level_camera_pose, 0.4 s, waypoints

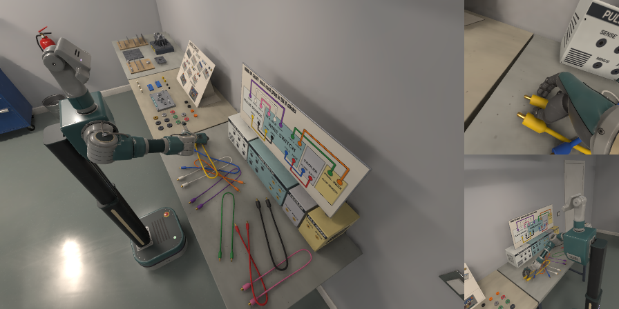R -216 1113 1084, -11 93 36, 92 -4 39, 30, tips 15 24 124, 23 70 125, 7 69 125, -10 40 66, -21 39 60. Base. Camera 1979, 0 76 65, 100 -1 0
R446778521489593536592496539030t500500500i500500500m500500500r500500500l500500500 B500500500

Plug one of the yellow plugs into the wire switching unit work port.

R446779521488593536592497539018t501507500i500493500m499494501
